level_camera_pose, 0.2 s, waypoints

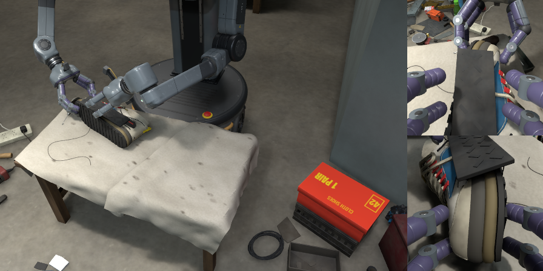R -479 906 1145, 57 63 -53, -68 0 -73, 61, tips 22 -39 176, 22 42 176, -22 41 176, -22 -34 176. L -380 835 1064, -68 65 36, 50 5 86, 69, tips 22 44 176, 22 -44 176, -22 -44 176, -22 44 176. Camera 1372, -1 69 73, 100 1 0
R380727536557563447432500427061t500500500i500500500m500500500r500500500 L405709516432565536550505586069t500500500i500500500m500500500r500500500

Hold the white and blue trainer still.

R380727536557563447432500427047t500504499i500492499m500494499r500505499 L405705516432564536550505586102t500519500i500481500m500482500r500519500
